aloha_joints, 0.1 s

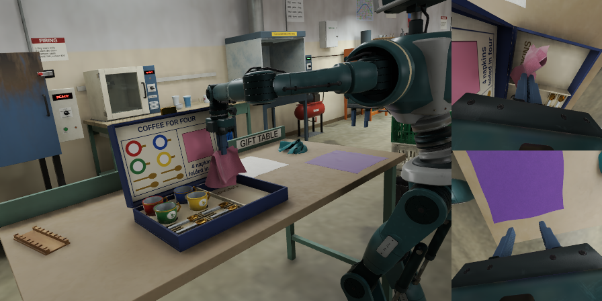R joints 109 76 -120 123 -89 73 -42, 361 -305 144, 1 10 -99, 100 -4 1, 50. L joints 90 59 -94 80 -89 86 -71, 514 397 164, 1 0 -100, -100 2 -1, 3. Torso joints 420. Base. Camera -376 1125 449, 75 -62 -24, -66 -75 -10
[1.567, 1.033, -1.641, 1.397, -1.560, 1.493, -1.231, 0.02, 1.899, 1.318, -2.094, 2.149, -1.554, 1.275, -0.733, 0.45, 0.420, 0.000, 0.000, 0.000]

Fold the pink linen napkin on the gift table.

[1.563, 1.037, -1.641, 1.399, -1.562, 1.488, -1.197, 0.00, 1.899, 1.318, -2.094, 2.149, -1.554, 1.275, -0.733, 0.45, 0.420, 0.000, 0.000, 0.000]
